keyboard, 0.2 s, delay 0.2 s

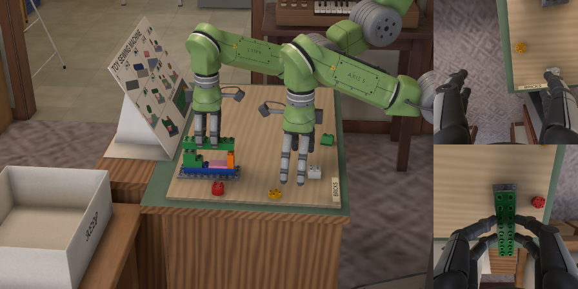R -37 782 1467, 0 100 0, -11 0 -99, 25, tips 19 -20 145, 18 21 146, -18 20 145, -18 -21 145. L 166 756 1302, 0 100 0, 26 0 96, 126, tips 18 74 147, 18 -74 147, -18 -74 147, -18 74 147. Base. Camera 891, -1 48 88, 100 2 0

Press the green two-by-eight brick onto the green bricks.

R> f5 x15
